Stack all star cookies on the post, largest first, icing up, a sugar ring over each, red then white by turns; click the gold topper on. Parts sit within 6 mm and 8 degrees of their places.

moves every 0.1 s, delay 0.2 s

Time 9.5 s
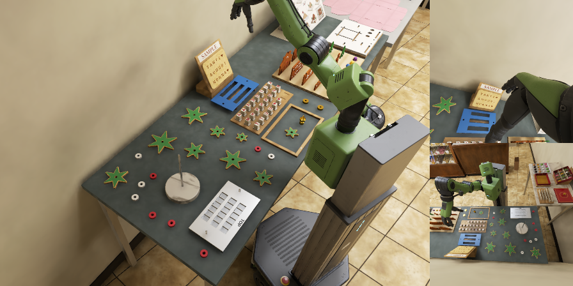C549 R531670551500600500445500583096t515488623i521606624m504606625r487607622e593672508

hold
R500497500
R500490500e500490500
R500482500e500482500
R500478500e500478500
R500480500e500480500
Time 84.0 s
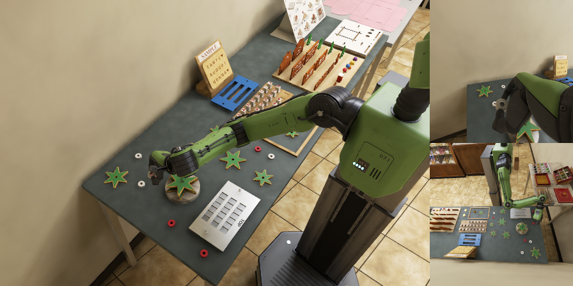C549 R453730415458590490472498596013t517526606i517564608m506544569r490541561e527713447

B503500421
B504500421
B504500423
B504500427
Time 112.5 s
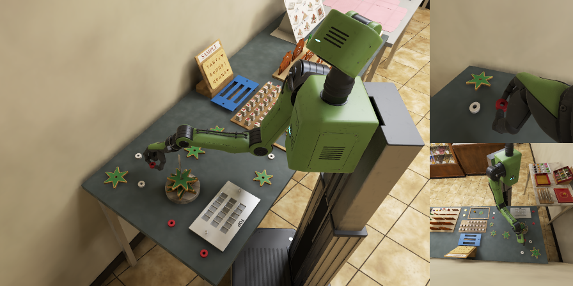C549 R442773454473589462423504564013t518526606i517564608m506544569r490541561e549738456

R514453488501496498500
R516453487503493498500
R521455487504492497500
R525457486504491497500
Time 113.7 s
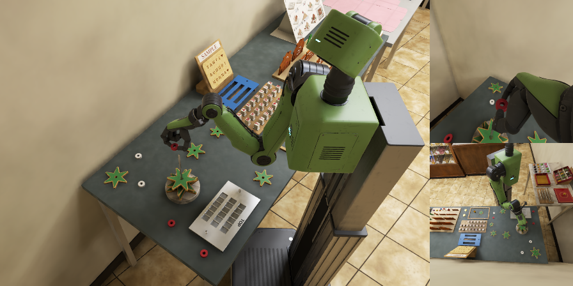C549 R470728437483591463409500542013t518526606i517564608m506544568r490541561e550738445

hold
hold
R500500499
hold
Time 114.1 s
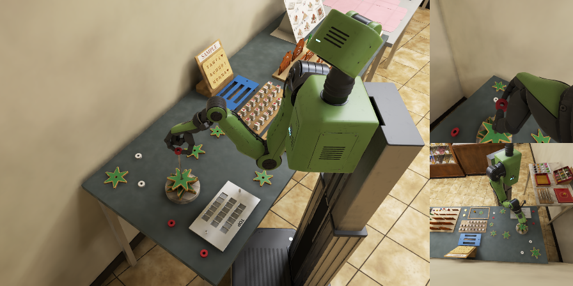C549 R473729435483591461408500540013t518526606i517564608m506544568r490541561e555739441

hold
R500502500
R500504500
R500506499
R500507499
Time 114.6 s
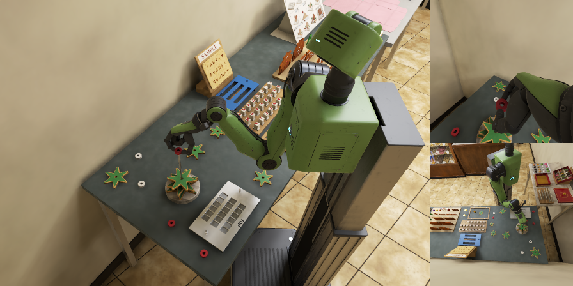C549 R473730435483591461408500540013t518526606i517564608m506544568r490541561e555739441

R500509500
R501510500
R501512500500501500500
R500516500
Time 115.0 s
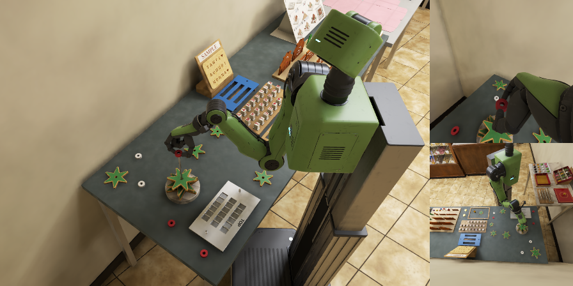C549 R473733434483591461408500540013t518526606i517564608m506544568r490541561e557740441

R500523500
R500527500500501501500
R500528500
R501525500500501500500
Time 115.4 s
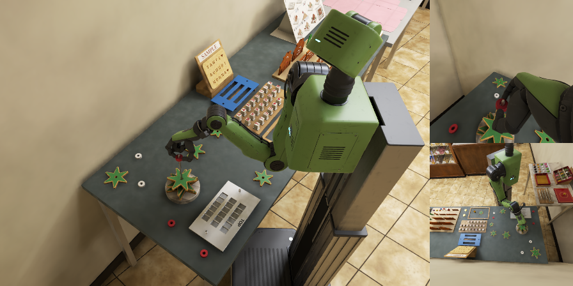C549 R473740434483591461409500541013t518526606i517565608m506544568r490541561e563741440

R500515501
R500505500
R500500500i501496498
hold
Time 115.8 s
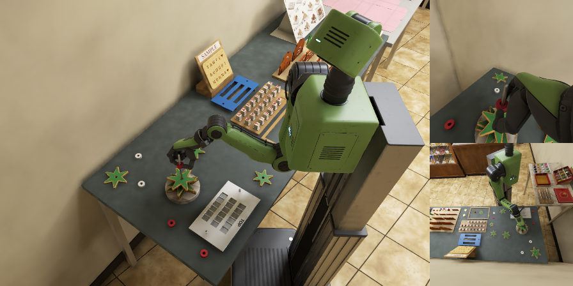C549 R473750435482590461409500542013t518526606i517565608m506544568r490541561e569742441

hold
hold
R500502500
R500508500e500508500
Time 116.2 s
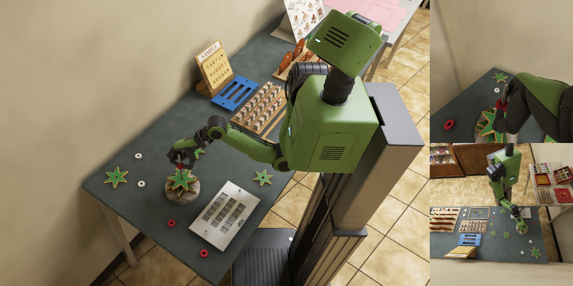C549 R473750435482590461409500542013t518526606i518564608m506544568r490541561e569742441

R500516500e500517500
R500523500e501522500
R500527500e503522500
R500525500e502522500
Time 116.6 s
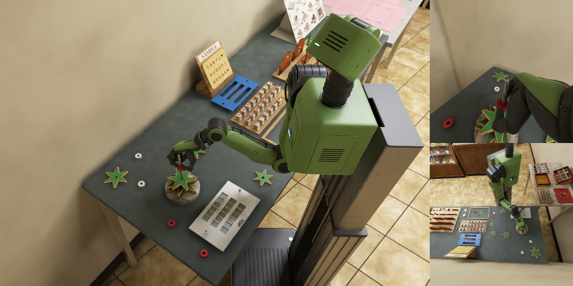C549 R473754435482590461409500542013t518526606i518564608m506544568r490541561e570745441

R500522500e500521500
R500520500e500521500
R500518500e499521500
R500512500e497520500
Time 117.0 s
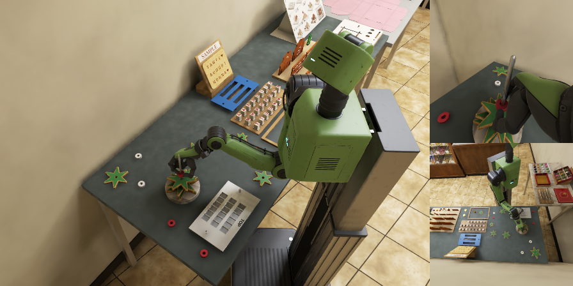C549 R473765435482591461409500542013t518526606i518564608m506544568r490541561e570755441

R500505500
hold
hold
hold
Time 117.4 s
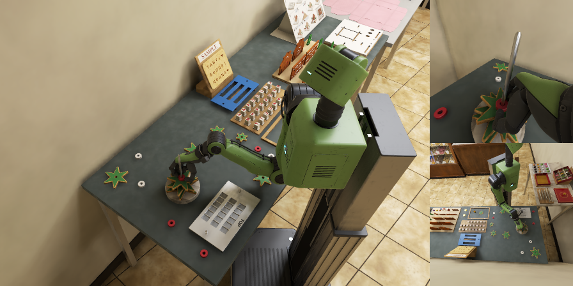C549 R473770435482590461409500542013t518526606i518564608m506544568r490541561e569762441

hold
R500500500t500501500i500498499
R500498500t500501500i500499500
R501494501t500499500i500501500
R502490503500501501500t500497500i500502500
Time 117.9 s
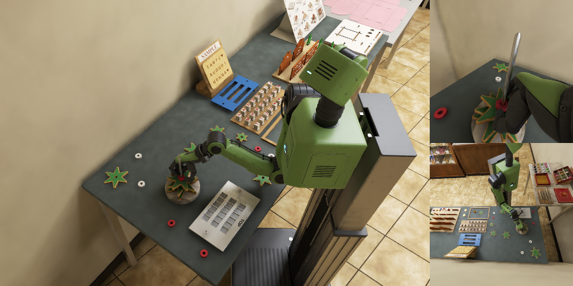C549 R473770435482590461409500542013t518526606i518564608m506544568r490541561e569762441

R506487512501503501500t500496500i500504500
R510487522502506501500t499494500i499507500m500500501r500500501
R512490534503509500500t498490502i498512500m500500503r500499503
R508493540504510499500t498493501m500500504r500499504
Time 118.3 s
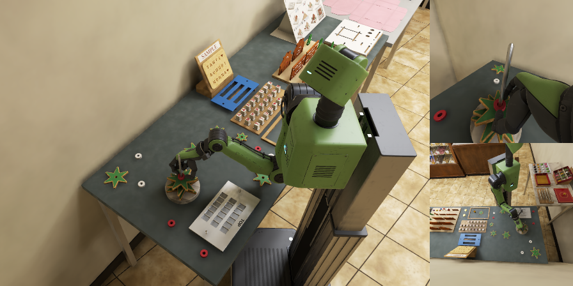C549 R474766437480590462410499544017t518523606i518567608m506544568r490541561e569762443

R486497536504509499500m500500504r500499504
R463500528502507499500m500500503
R449501518501504499500
R445501510m500500501
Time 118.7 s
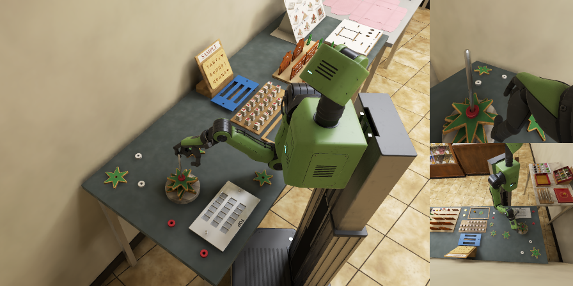C549 R475763452476592470417497555031t516515608i516578608m506544572r490540564e568762458

R445501506
R445502504500499500500
R444503502500499499500
R444503501500499499500
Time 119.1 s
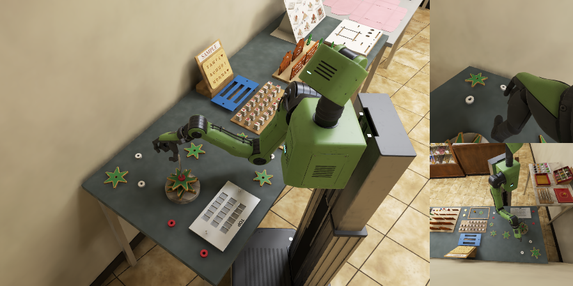C549 R452764457476593471419497558031t516515607i516579608m506544574r490540566e548757460

R446504501500499500500
R449505501500499500500
R455507501500499500500
R461510501500499500500
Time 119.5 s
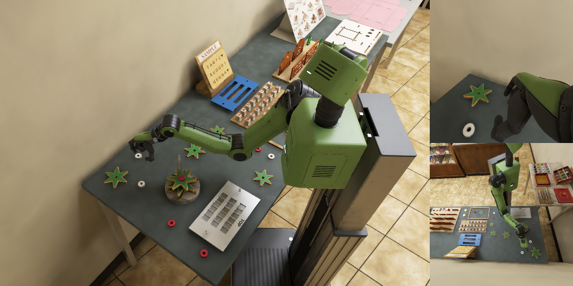C549 R428765458479593470418499557031t516515607i516579608m506544574r490540566e528748458

R471515501
R481518500
R492518500500500501500
R498514500
